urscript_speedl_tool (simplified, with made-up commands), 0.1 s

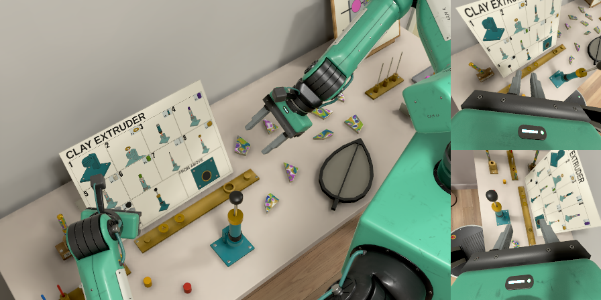R 77 948 809, -64 76 -13, -53 -31 78, 60. L -221 987 627, 9 71 70, 99 -1 -11, 20. Base. Camera 2044, 0 78 63, 100 0 0

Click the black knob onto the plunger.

halt
